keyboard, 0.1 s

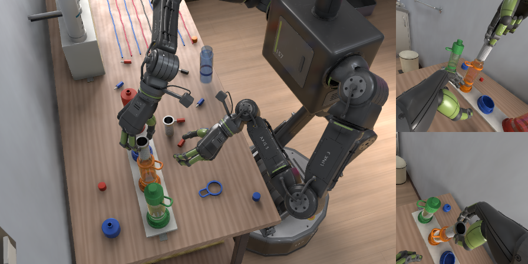R -144 872 598, 0 100 1, -70 0 -71, 31, tips 15 23 124, 24 68 125, 6 70 125, -10 43 56, -22 42 51. L -42 1009 671, -80 56 21, 25 0 97, 62, tips 15 -9 125, 24 -85 125, 6 -85 125, -10 -40 66, -21 -39 60. Base. Camera 1120, 0 81 58, 100 0 0

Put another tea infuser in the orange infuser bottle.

R> d1 f3 x15 L> x1
